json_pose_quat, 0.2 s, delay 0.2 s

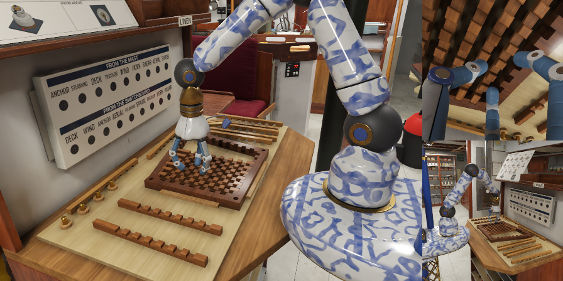R 473 46 77, 0 0 -100, -1 100 0, 43, tips 0 -16 147, 32 18 147, -31 18 147. Base. Camera 143 676 487, 37 -83 -43, -92 -39 -2
{"arm": {"position": [0.473, 0.046, 0.077], "rotation": [0.002, 0.005, -1.000, 0.002], "gripper": 0.043, "thumb": [0.000, -0.016, 0.147], "index": [0.032, 0.018, 0.147], "middle": [-0.031, 0.018, 0.147]}, "base": [0.000, 0.000, 0.000]}

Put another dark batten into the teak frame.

{"arm": {"position": [0.471, 0.151, 0.078], "rotation": [0.001, 0.000, -1.000, 0.000], "index": [0.032, 0.019, 0.147]}}
